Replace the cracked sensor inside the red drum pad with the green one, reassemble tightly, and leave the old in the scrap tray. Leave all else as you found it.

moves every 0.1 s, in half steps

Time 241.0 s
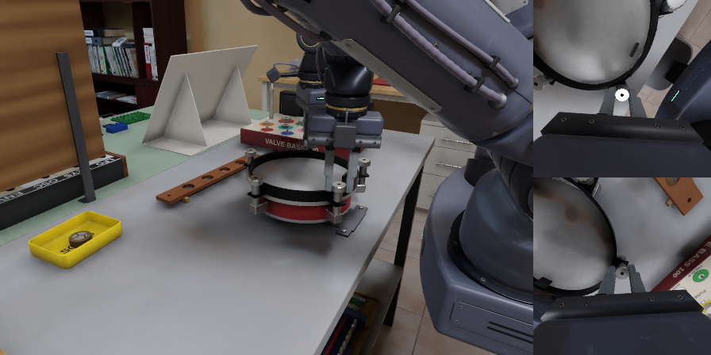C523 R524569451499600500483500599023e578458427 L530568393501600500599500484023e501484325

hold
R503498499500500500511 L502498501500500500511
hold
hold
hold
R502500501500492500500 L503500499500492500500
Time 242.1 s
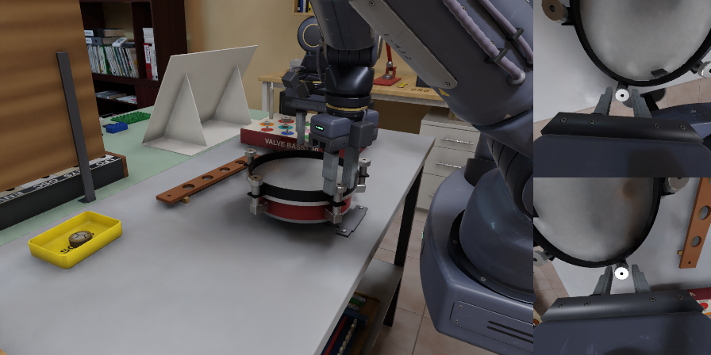C523 R524568451500600500411500546034e581458436 L530568393500600500573500569034e507476326

R503500499500382500500 L502498501500382500500
R502500501500380500500 L502498501500380500500
R502498501500382500500 L503498499500382500500e526472511
R503498499500380500500 L501500498500378500500
R503500499498382499500 L501500498500382500500
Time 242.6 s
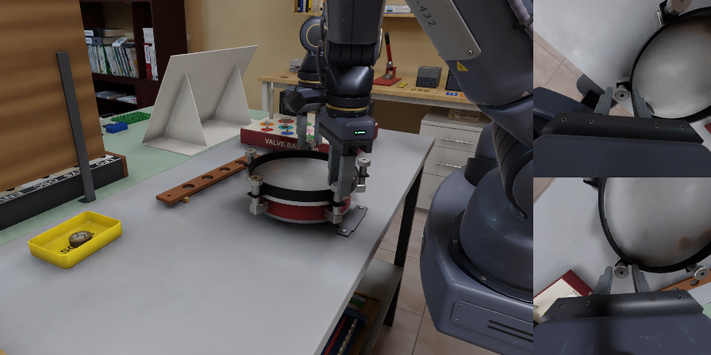C523 R524569451500600500421500439034e584459447 L530569393500600500469500595034e515467329

R503500499498380499500 L503498499499380502500
R502498501500382500500 L502498501499382502500
R502498501500378500500 L502498501500378500500e521484512
R501498498500380500500 L503498499500380500500
R501498498500380500500 L503500499500380500500
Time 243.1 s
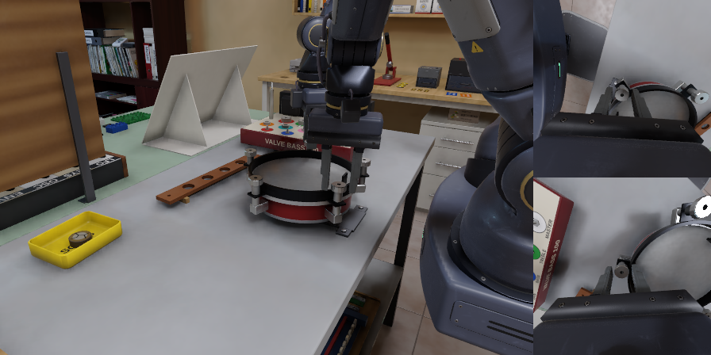C523 R524568451501600500520500402034e586462456 L530568393500600499401500514034e523461333

R503500499500382500500 L503500499500382500500
R502500501500382500500 L503498499500380500500
R502500501500380500500 L501498498500380500500
R502498501500380500500 L500498500500380500500
R503498499500382500500e505522535 L502498501500382500500e516492510
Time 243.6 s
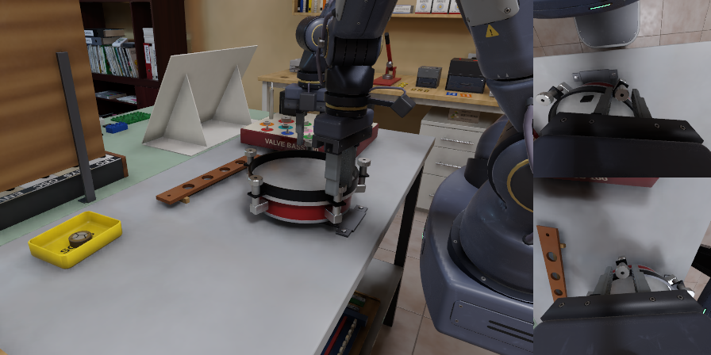C523 R524568451501600501597500475034e587465464 L530568393500600499445500417034e530457336

R501498498500380500500 L502500501500380500500
R501500498500380500500 L503500499500380500500
R503500499500382500500 L503498499500382500500
R503500499500382500500 L501498498500382500500
R502498501500380500500 L501498498499380502500
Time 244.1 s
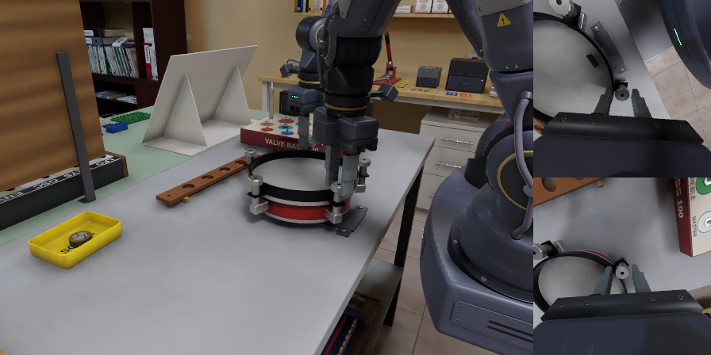C523 R524569451500600501565499576034e589471473 L530568393501600500550500414034e535454339

R501498498500380500500 L503500499499380502500
R503500499498378499500 L503500499500378500500
R501500498500388500480 L501498498500388500480e514494509
R500498500500432500500 L500498500500432500500
hold
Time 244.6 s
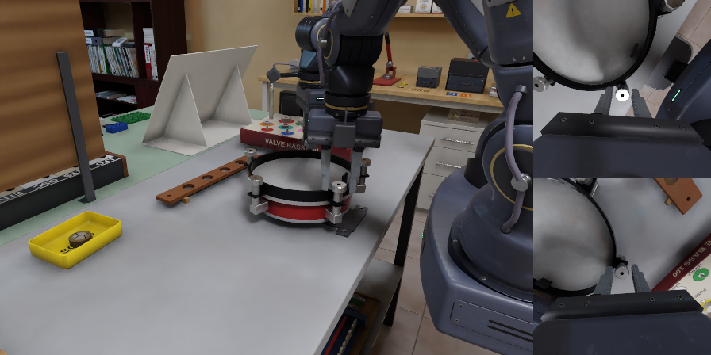C523 R524568452500600500483500599026e589476479 L530568393501600500599499484027e540452341

hold
hold
R503500499500500500500
R503500499500508500500 L501500498500508500500
R503500499500550500500 L501500498502550501500
R503500499500594500500 L503500499502594501500
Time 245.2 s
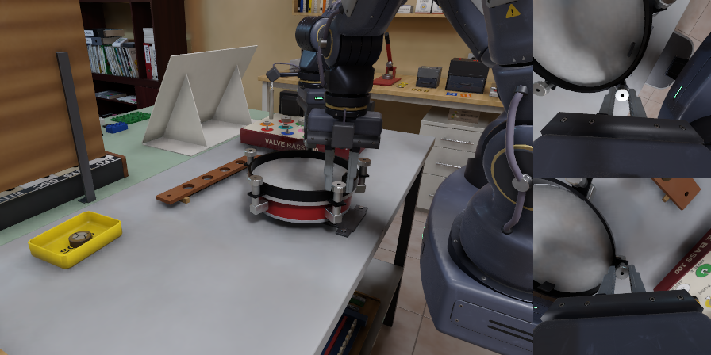C523 R524568451500600500499500600023e589475478 L530568393501600500595499468023e539452341

R503500499500614500500 L501500498500614500500
R503500499500622500500 L501500498500620500500
R503500499500620500500 L501500498500620500500
R503500499500622500500 L501500498500622500500
R501500498500618500500 L501500498500618500500e473514487
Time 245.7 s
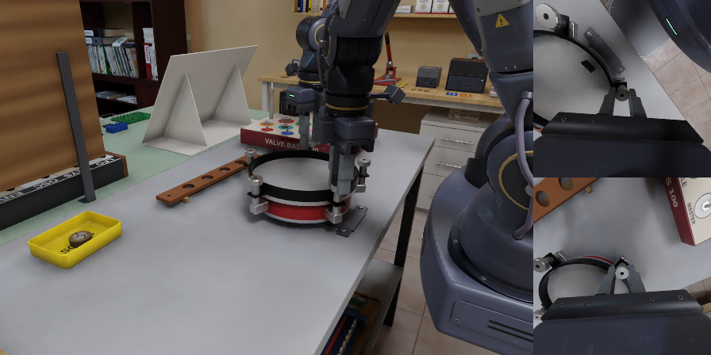C523 R524569452500600500589500546023e588469471 L530568393501600500514500401023e534454338

R501500498501618498500 L500500500500618500500
R501500496500620500500 L500500500500620500500
R501500498500618500500 L500500500500618500500
R501500498500620500500 L500500500500620500500
R501500498500618500500e493490477 L500500500500618500500
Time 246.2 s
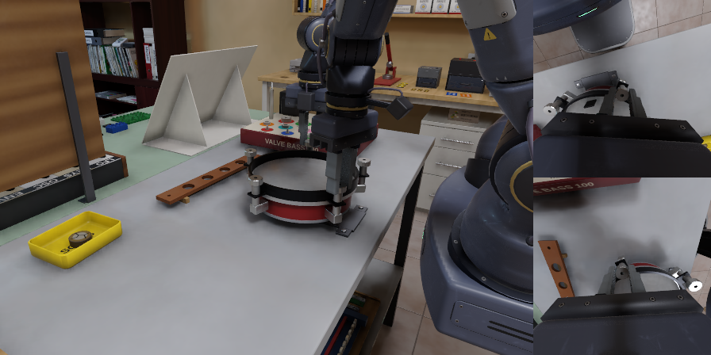C523 R524569452500600500580500440023e587464463 L530568393500600499417499444023e528458335

R499500497500618500500 L502500501500618500500
R499500497500618500500 L502500501500618500500e470520488
R499500497500618500500 L502500501501620498500
R499500497500620500500 L502500501500620500500
R498500499500620500500 L502500501500620500500
